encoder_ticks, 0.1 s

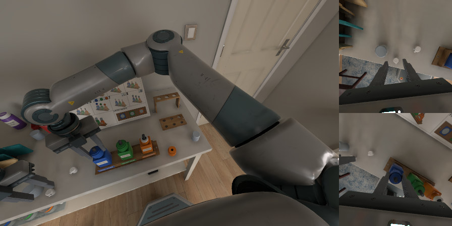R joints 103 -10 -98 99 -80 78 -95, 435 197 929, 0 0 -100, 37 -93 0, 42. L joints 89 86 -99 139 -99 83 -104, 377 417 859, 0 0 -100, 39 -92 0, 52. Torso joints 657. Base. Camera 152 -22 1383, 64 -22 -74, -32 -95 1
3216,1931,929,3170,1136,2937,971,42,3056,3027,924,3632,926,2990,870,52,657,0,0,2048

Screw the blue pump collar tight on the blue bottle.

3219,1930,925,3168,1140,2933,1045,38,3056,3027,924,3632,926,2990,869,52,657,0,0,2048
